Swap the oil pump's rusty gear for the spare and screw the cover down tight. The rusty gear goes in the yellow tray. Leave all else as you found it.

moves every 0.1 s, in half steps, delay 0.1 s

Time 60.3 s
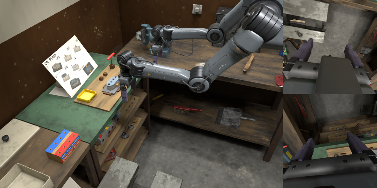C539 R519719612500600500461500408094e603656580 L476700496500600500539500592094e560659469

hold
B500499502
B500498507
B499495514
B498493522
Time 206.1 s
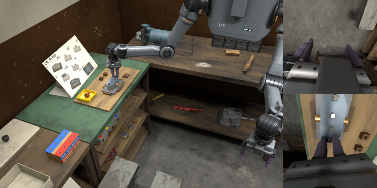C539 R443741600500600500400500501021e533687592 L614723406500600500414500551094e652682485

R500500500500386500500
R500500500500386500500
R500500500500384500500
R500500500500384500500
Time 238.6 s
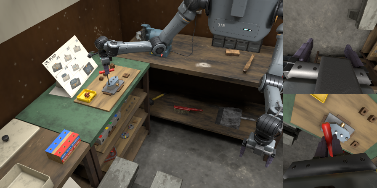C539 R433718578500600500470500596018e518678589 L614723406500600500414500551094e652682485

R500500502500530500500
R500500500500498500500
hold
hold
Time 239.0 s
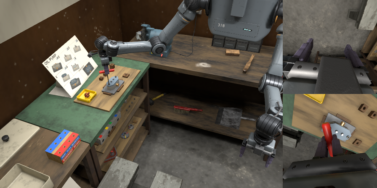C539 R433718578501600500476500597018e517677589 L614723406500600500414500551094e652682485

hold
hold
R500500500500514500500
R500500500500530500500
R500500500502538500500
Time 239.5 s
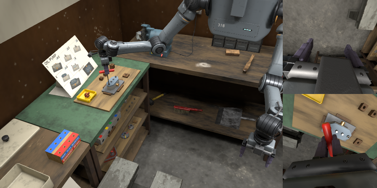C539 R433718578501600500481500598018e517677589 L614723406500600500414500551094e652682485

R500500500500546500500
R500500500500502500500
R500500500500486500500
hold
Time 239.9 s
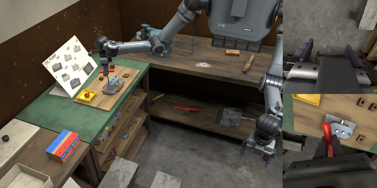C539 R433718578500600500490500600018e517677590 L614723406500600500414500551094e652682485

hold
R500500500500498500500
R500500500500496500500
R500500500500486500500
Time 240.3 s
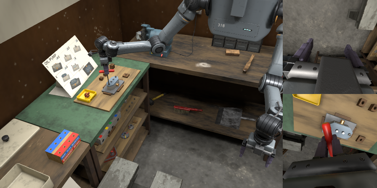C539 R433718578500600500490500600018e517677590 L614723406500600500414500551094e652682485

R500500500500472500500
R500494500500476500500
R500484500500490500500
R499480504500496500500
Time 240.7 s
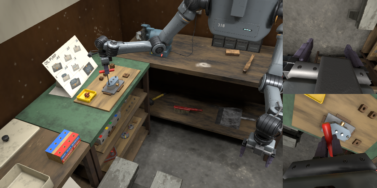C539 R434717578500600500476500597018e517677590 L614723406500600500414500551094e652682485

R500480508500496500500
R500486527500490500500
R496494550500482500500
R493498579500472500500
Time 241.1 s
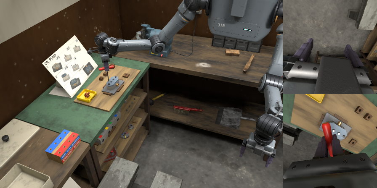C539 R433714582500600500469500595018e517677592 L614723406500600500414500551094e652682485

R493500603500464500500
R494500616500460500500
R493500620500456500500
R491498619500456500500
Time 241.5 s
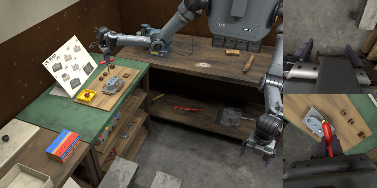C539 R432714605500600500444500583018e517677599 L614723406500600500414500551094e652682485

R490498621502456500500
R492500622502456500500
R493500620500458500500
R493498612500460500500
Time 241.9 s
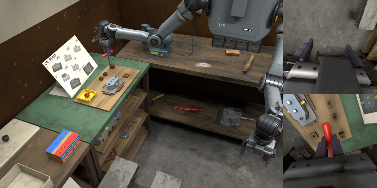C539 R430714632501600500419501559018e515673606 L614723406500600500414500551094e652682485

R492498599502464500500
R494508573502474500500
R496518540502486500500
R500516515502494500500
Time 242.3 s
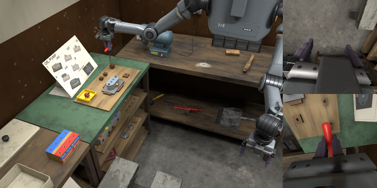C539 R428715651501600500408501538018e510665614 L613723406500600500414500551094e652682485

R501508502
hold
hold
R502510500
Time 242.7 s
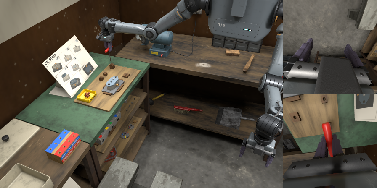C539 R428717652501600501407500537018e510665615 L614723406500600500414500551094e652682485

R506520501500502500500
R510526502500504500500
R508526502500504502500
R504522499
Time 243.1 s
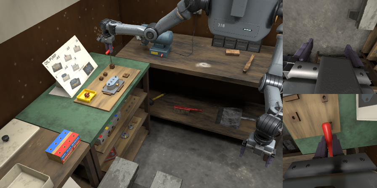C539 R430721652500600500408500539018e511666614 L614723406500600500414500551094e652682485

R502516499
R500514500
R500512502
R500506500
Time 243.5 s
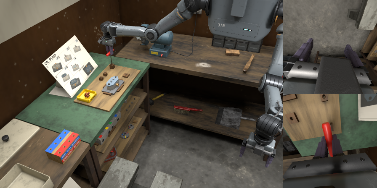C539 R430725652500600500408500539018e512667614 L614723406500600500414500551094e652682485

R500502500
hold
hold
R500510500
R500520500
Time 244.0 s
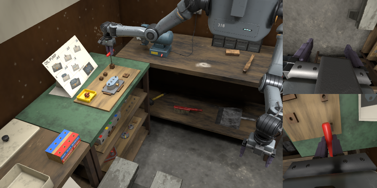C539 R430726652500600500408500539018e512667614 L614723406500600500414500551094e652682485

R500528500
R500528500
R500522500
R500514502500500500527
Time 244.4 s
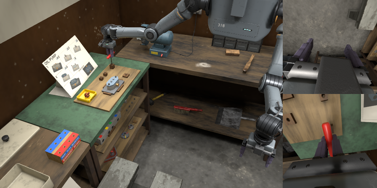C539 R430732652500600500408500539018e511666613 L614723406500600500414500551094e652682485

hold
hold
R500500500
hold
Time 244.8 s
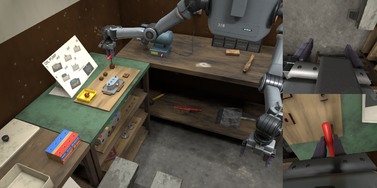C539 R430733652500600500408500539031e511666614 L614723406500600500414500551094e652682485

hold
hold
hold
hold
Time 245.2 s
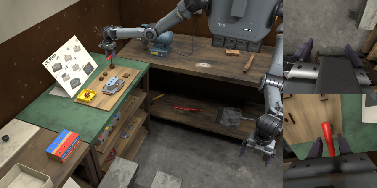C539 R430733652500600500408500539045e511666614 L614723406500600500414500551094e652682485

hold
R500486500
R500468500
R500450500
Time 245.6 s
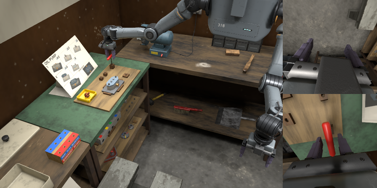C539 R430732652500600500408500539045e511666613 L614723406500600500414500551094e652682485

R502438499
R516438492
R533446485
R554464474499500498500
